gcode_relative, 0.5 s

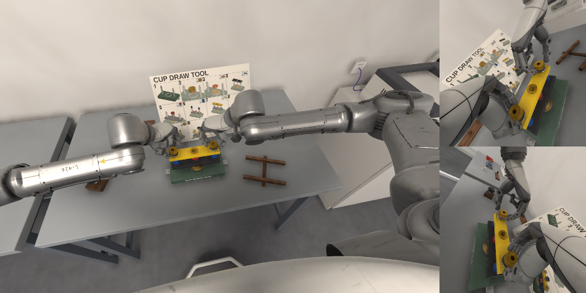R 551 -77 997, 0 -1 -100, 56 83 -1, 36, tips 14 25 134, 26 76 135, 7 77 135, -11 43 71. L 554 76 1000, -1 0 -100, -82 57 0, 36, tips 14 -25 134, 25 -77 136, 7 -76 135, -11 -43 71. Base. Camera 128 -15 1555, 59 -12 -80, -20 -98 0

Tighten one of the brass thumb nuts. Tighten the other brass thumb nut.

T1 G91 G1 X0.3 Y-0.5 Z-0.6 A-0.1 B0.2 C49.6 S36.2
T2 G91 G1 X-0.6 Y-0.5 Z0.1 A0.0 B0.0 C0.0 S35.9
